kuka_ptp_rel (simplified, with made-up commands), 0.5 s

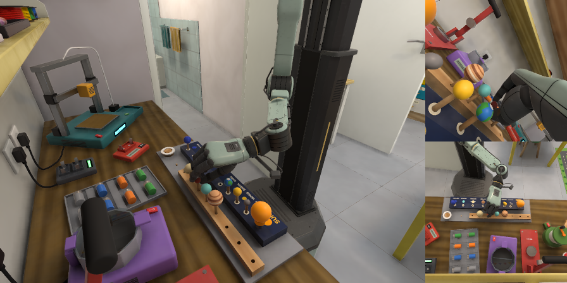R joints -54 4 85 -74 -66 64, 556 285 78, 57 -33 -75, 81 11 57, 6, tips 20 38 149, 21 75 150, 8 52 89, -13 49 79. Torso joints 694. Camera 711 796 520, -32 -80 -51, -92 38 -2

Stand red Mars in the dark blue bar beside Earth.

PTP_REL {A1 -0.75, A2 -0.50, A3 4.48, A4 1.48, A5 -2.30, A6 -3.53}
GRIP(0.0)
SET_thumb({thumb_x -0.1, thumb_y 1.5, thumb_z -0.9})
SET_index({index_x -0.2, index_y -1.4, index_z -0.9})
SET_middle({middle_x 0.1, middle_y 0.1, middle_z -7.3})
SET_ring({ring_x 0.0, ring_y 0.6, ring_z -6.0})
